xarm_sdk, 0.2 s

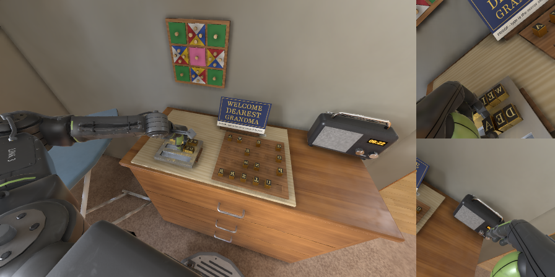R 436 -306 353, 0 0 -100, 100 0 0, 96, tips 15 -12 123, 21 106 124, 4 106 125, -13 107 122, -28 104 102. L 453 309 50, -1 0 -100, -99 -14 1, 10, tips 15 -30 124, 16 -65 125, 6 -45 63, -10 -42 56, -22 -42 51. Base. Head 24 45. Camera 96 33 534, 65 28 -71, 40 -92 0
right.set_servo_cartesian([436.1, -306.1, 352.6, -179.8, -0.1, 90.0])
right.set_gripper_position(850)
right.move_thumb(14.9, -12.0, 123.1)
right.move_index(21.1, 105.6, 124.2)
right.move_middle(3.9, 106.3, 125.3)
right.move_ring(-12.6, 106.7, 121.6)
right.move_little(-28.2, 104.4, 102.2)
left.set_servo_cartesian([452.5, 308.5, 50.4, 179.2, -0.1, -82.1])
left.set_gripper_position(90)
left.move_thumb(15.4, -29.6, 123.7)
left.move_index(16.0, -64.6, 124.9)
left.move_middle(6.2, -44.9, 63.0)
left.move_ring(-10.0, -42.2, 56.2)
left.move_little(-21.9, -41.9, 51.0)
base.move(0.0, 0.0, 0.0)
head.move(23.5, 44.9)

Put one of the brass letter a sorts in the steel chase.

right.set_servo_cartesian([436.3, -306.0, 352.6, -179.9, 0.0, 90.0])
left.set_servo_cartesian([452.2, 306.5, 47.0, 179.2, 0.0, -82.1])
left.set_gripper_position(0)
left.move_thumb(16.4, -43.3, 119.8)
left.move_index(17.9, -49.9, 120.3)
left.move_ring(-10.4, -41.7, 56.6)
left.move_little(-21.3, -41.5, 51.0)
base.move(0.1, -0.2, 0.0)
